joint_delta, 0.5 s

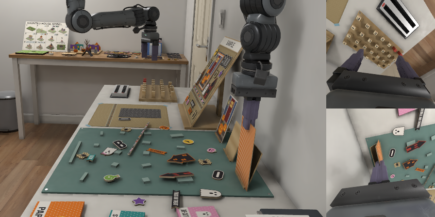R joints 42 92 -99 86 -33 5 26, 196 -651 961, 0 0 -100, -87 50 0, 0. L joints 0 0 2 102 0 -101 -2, 430 259 992, 0 0 -100, 0 100 0, 94. Torso joints 737. Base. Camera -387 -1173 1214, 52 81 -29, 85 -53 4

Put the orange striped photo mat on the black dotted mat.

R513548531548457494493499 B500500500
